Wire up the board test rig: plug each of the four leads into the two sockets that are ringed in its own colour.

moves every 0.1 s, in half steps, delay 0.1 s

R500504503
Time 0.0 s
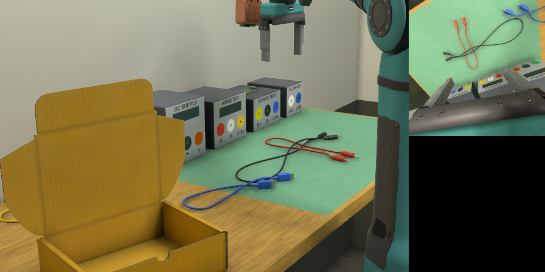C516 R545566634500600500427500431110

E509505
E531517
E563534
E597552
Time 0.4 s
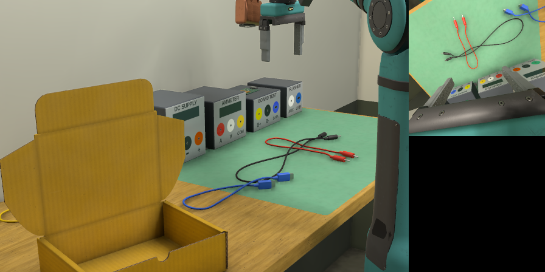C516 R545566634500600500427500431110

E626568
E643577
E648580
E639575
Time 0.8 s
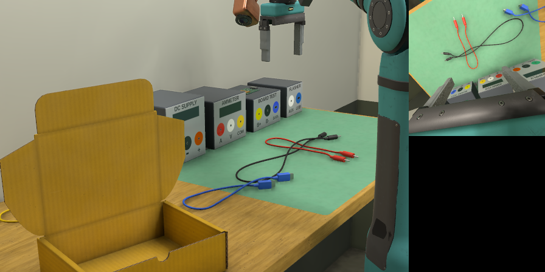C516 R545566634500600500427500431110

E618564
E586546
hold
hold
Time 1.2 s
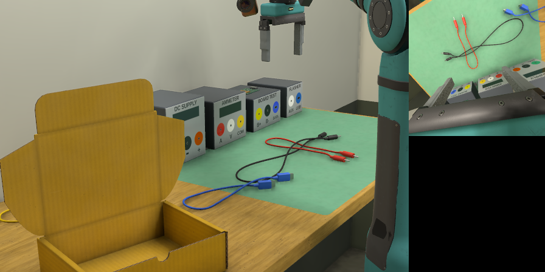C516 R545566634500600501427500431110

hold
hold
hold
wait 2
B498499500
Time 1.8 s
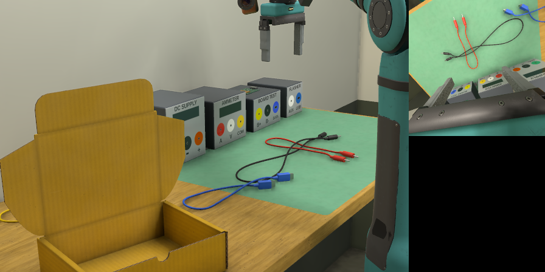C516 R545566634500600500427500431110

B488496500
B473490500
B460486501
B456484501
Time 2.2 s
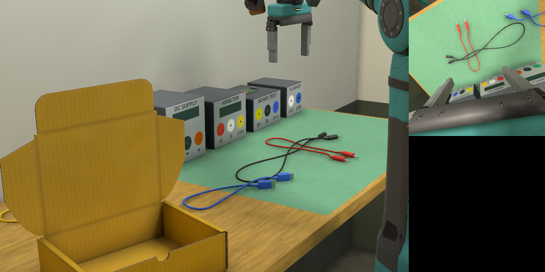C516 R552566631500600500427501431110

B460485501
B472489500
hold
hold
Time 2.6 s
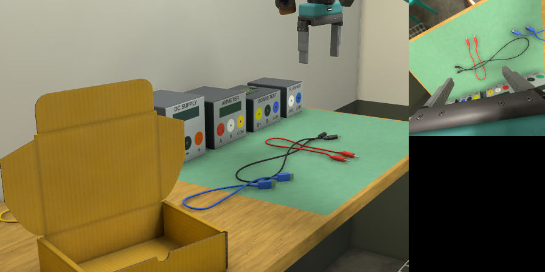C516 R566565623500600501428500431110

hold
hold
hold
hold
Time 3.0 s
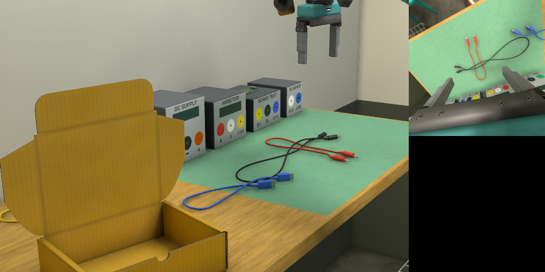C516 R565566624500600500428500431110

hold
R501506504500500500460
R502510507501500501460
R502520513506504503460
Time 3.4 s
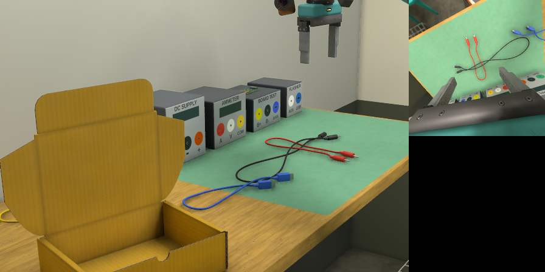C516 R565566624500600501428501431087

R503530520510510504460
R504542527514522506462
R505552533516534509500
R504556536520550515500
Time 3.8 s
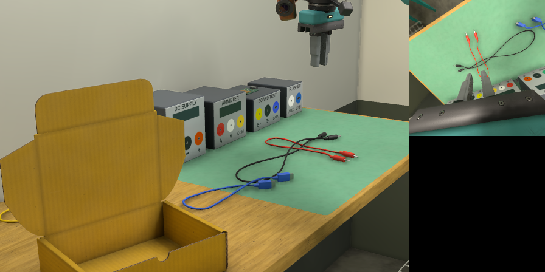C516 R566570627498600506423502437019

R506558536522562515500
R507556537524570515500
R509556537524576513500
R511556539523578511500
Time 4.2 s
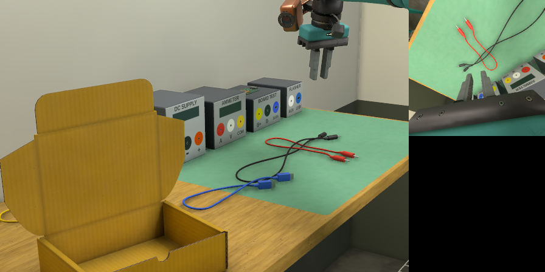C516 R567579632494598519406501467019

R512558536520578507500
R513558536521578504500
R513558536520578501500
R515558536518578496500
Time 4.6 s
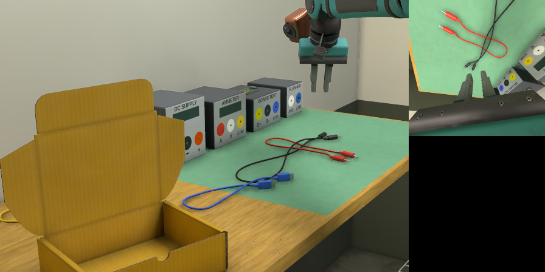C516 R569588638502595532401498511019

R516558533517580494500
R518558532517580491500
R518556531518578488500
R518556530516578486500
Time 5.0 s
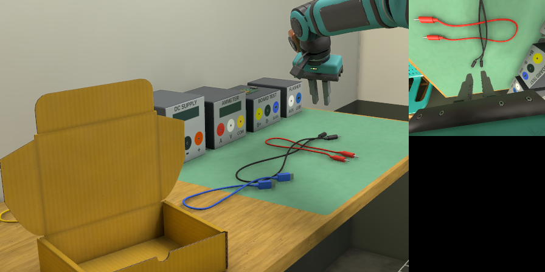C516 R571597643520591536415498553019

R516558529515576485500
R516556528512568483500
R516556527510558484500
R512554524506544487500
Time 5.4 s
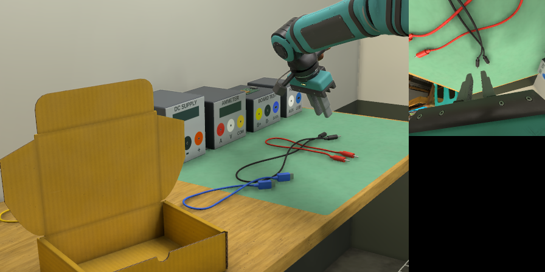C516 R574606647542586530443499582019

R510548521503530492500
R507536516500516496500
R504524512
R502512508
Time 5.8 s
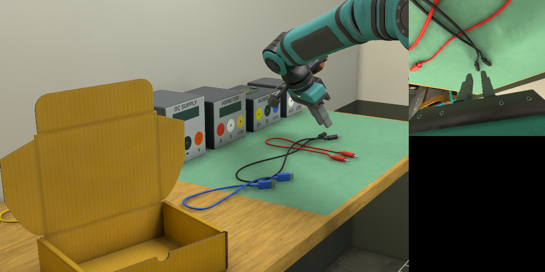C516 R576613650550583524458499591019

hold
hold
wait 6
R500508504
R500508506
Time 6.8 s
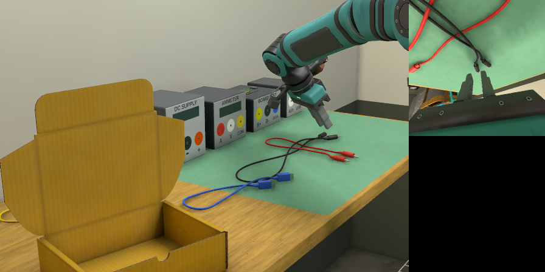C516 R576613650550583524458500591019

hold
hold
hold
R504512504
R508522508
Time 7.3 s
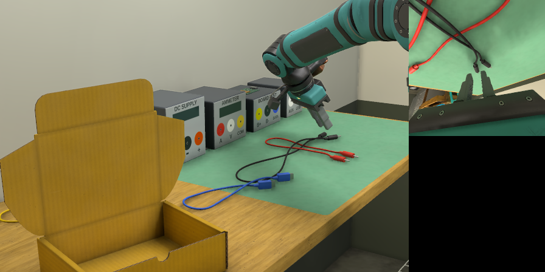C516 R576614651550583524458500591019

R516538512
R522546515
R522546513
R518536511
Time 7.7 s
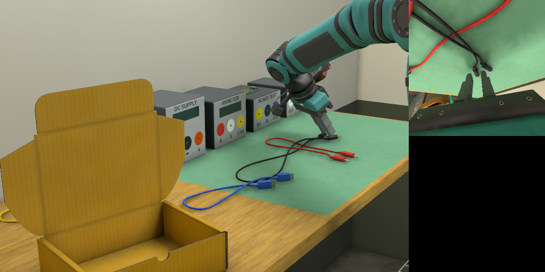C516 R579619652550583524458500591019

R512524508
hold
hold
hold
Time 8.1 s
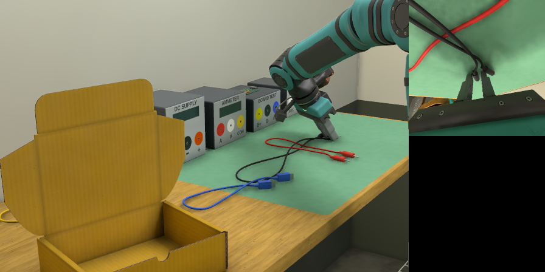C516 R580622653550583524458500591019

hold
R500506504498500498481
hold
hold
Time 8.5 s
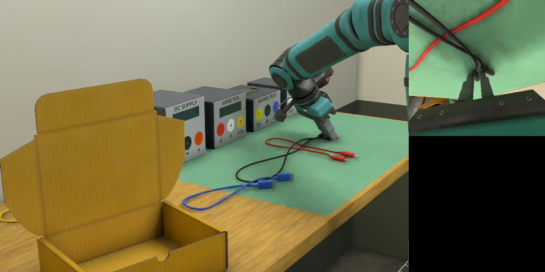C516 R580622653551583523458500591011

R500506504500500500500
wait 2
R502502502
R500498502
R500482502
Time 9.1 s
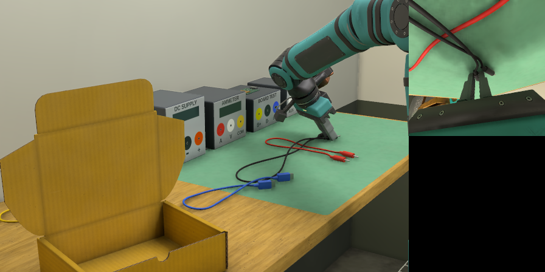C516 R581622653551583523458500591011

R494462498
R477440485502498500500
R455428470504490502500
R435432458506472502500
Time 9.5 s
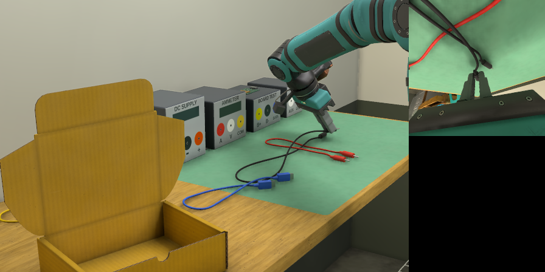C516 R579615652551583524458500591011

R422448450504452500500
R416464448502434500500
R414474449498424500500
R415482450498418500500
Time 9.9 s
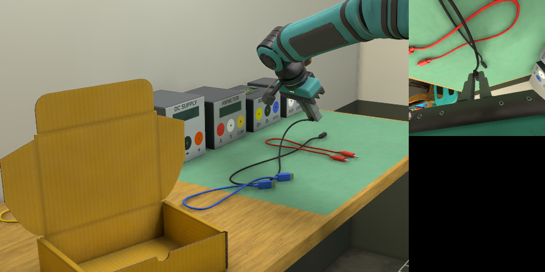C516 R566606644542582538435498576011

R414486449496418499500
R414492449496416498500
R413496447496416500500
R414498447497416500500
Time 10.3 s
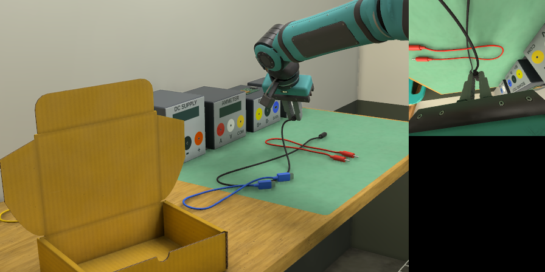C516 R552603635523582552408501539011

R414502446499416501500
R414504444500416503500
R412506443499416503500
R412506441499416503500
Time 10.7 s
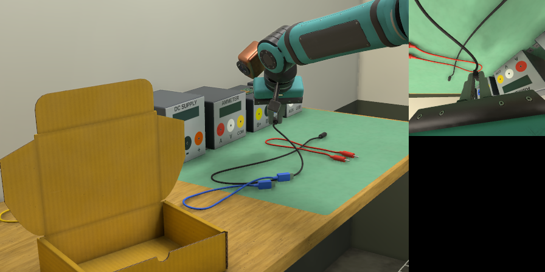C516 R538603625497583556400501493011

R410508439498416501500
R409510437499416502500
R408512436498418502500
R404516434498422502500
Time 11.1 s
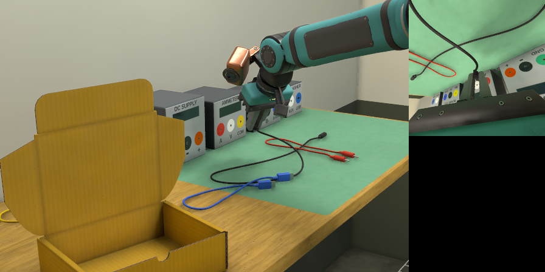C516 R524604615472583548414501449011

R399520435500430502500
R392530454500450502500
R389536478499470502500
R404538505
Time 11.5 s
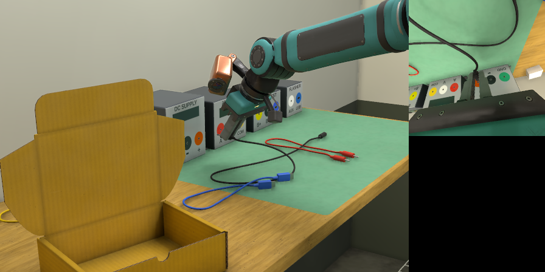C516 R507607605457583536438501422011

R427534519
R456524521
R477514515
R490508511
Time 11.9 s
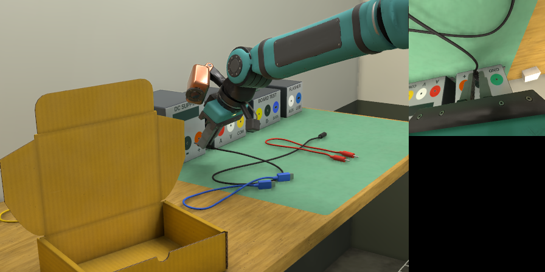C516 R496611607455583534440501420011

hold
hold
hold
hold
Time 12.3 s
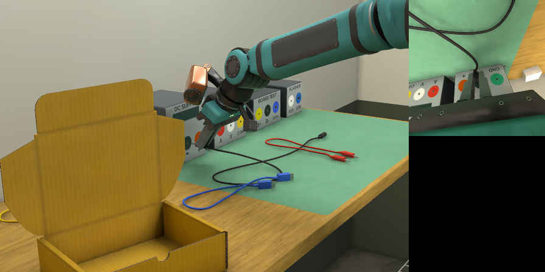C516 R495611607455583534440501420011

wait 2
R498504504498500499500
R495504506
R491504509
R488506510498498499500
R488506510
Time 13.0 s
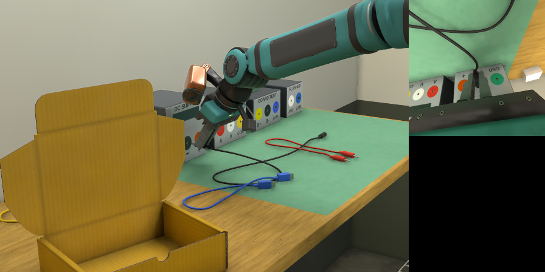C516 R494612608455583533440500420011

R488504510
R487504512
R489502512
R489504512
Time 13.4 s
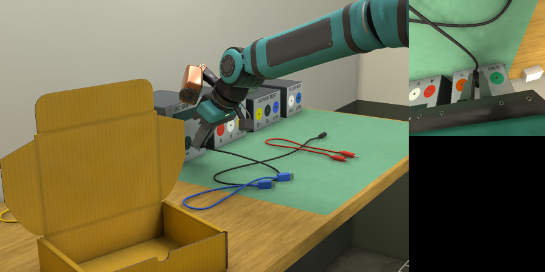C516 R492612609455583533441500419011

R490504511
R490504511
R487504512
R487504512501500503500
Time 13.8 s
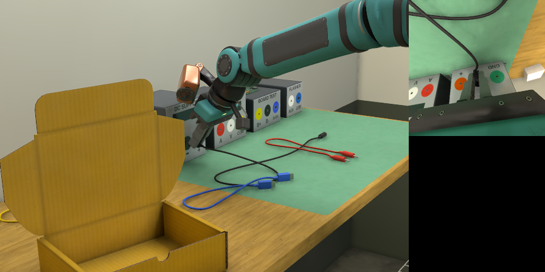C516 R491612610455583533441500419011

R486504513
R486504515503500504500
R483504516
R486504515503500504500
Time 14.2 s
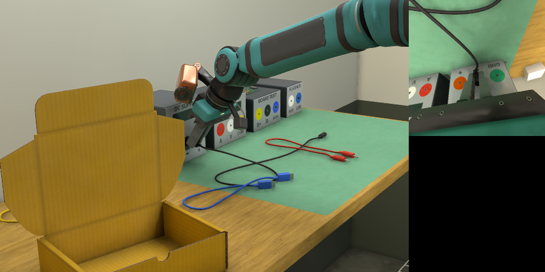C516 R489612611455583532441500419011

hold
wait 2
R496504507503500504500
R504504502502500501500
R504504500
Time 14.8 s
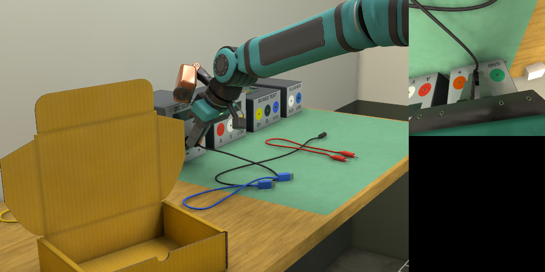C516 R489612611455583532441500419011

R504504500500500500500
hold
hold
hold
R501502503500500500500
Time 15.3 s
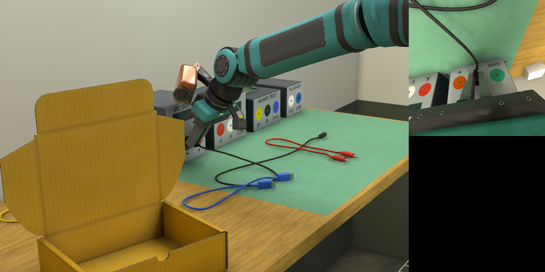C516 R489612611455583533441500419011

hold
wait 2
R504502502500500500517
hold
hold
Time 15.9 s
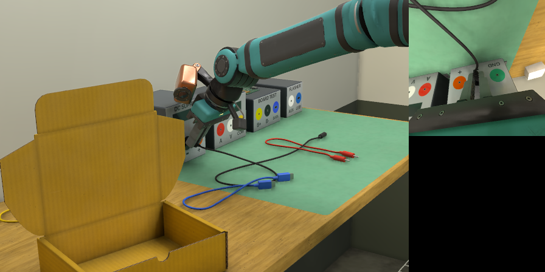C516 R489612611455583533441500419021

R501504503
R501504503
R502502501498500499500
R508494497
R515478492
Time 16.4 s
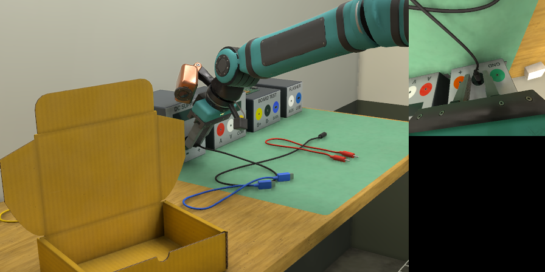C516 R490611611455583533441500419028

R533462488
R558450487
R581450492500508500500
R590464503500526500500
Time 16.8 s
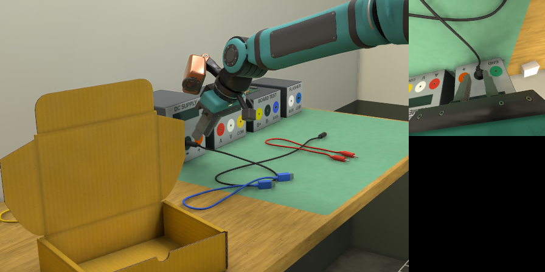C516 R496605609455583533441500419028

R589480514498546499500
R579494519498564499500
R571500521498574499500
R567502521501582498500
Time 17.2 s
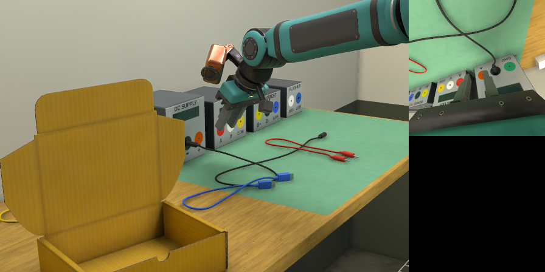C516 R510601610465584542422499437028

R565504521500584498500
R567508522502586498500
R568508521502586500500
R569510519502588500500
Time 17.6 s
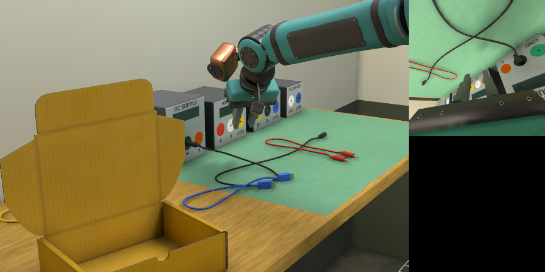C516 R521601613488584553402499479028

R569510518503588501500
R567512518503588501500
R568512515503586501500
R567512514503586500500
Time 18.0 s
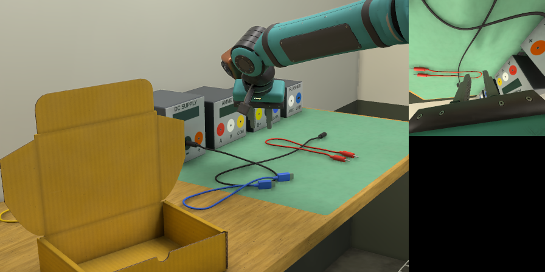C516 R532603615513583553404498527028

R565512512503586503500
R564514511503588503500
R564514508502588504500
R561516508501588503500
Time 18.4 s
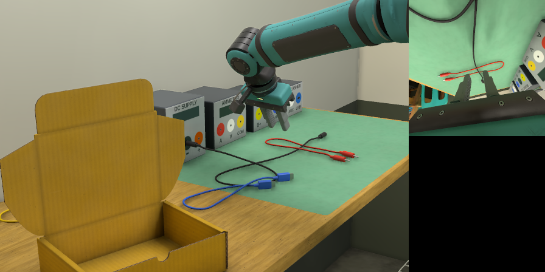C516 R543604617535583543427495569028

R561516507501586504500
R558518505499586504500
R558516504500586504500
R556518504498586502500
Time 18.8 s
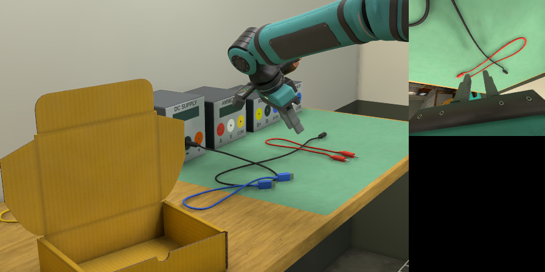C516 R553606617548585522468493595028

R555518505496586503500
R553520505494586502500
R553518504492586501500
R553518504491586500500
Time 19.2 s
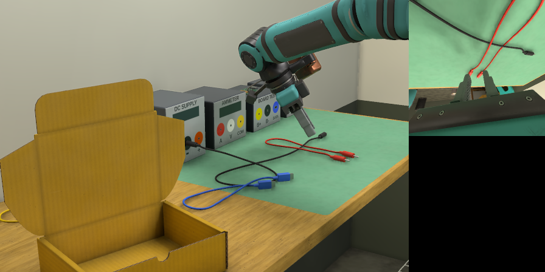C516 R562608617551586496516495599028

R556518504493582501500
R559520508493574499500
R563522510494560498500
R559522514494542499500
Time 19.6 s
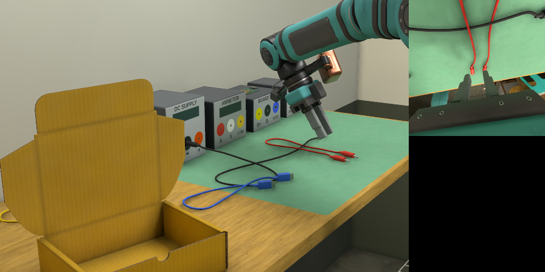C516 R571611618543586471558498582028

R549518512496526498500
R535512510
R521508507498506499500
hold
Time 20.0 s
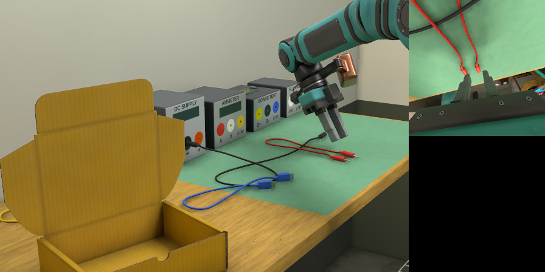C516 R579613619538585463570499572028

hold
hold
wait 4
R503512497500498500500
R506522494
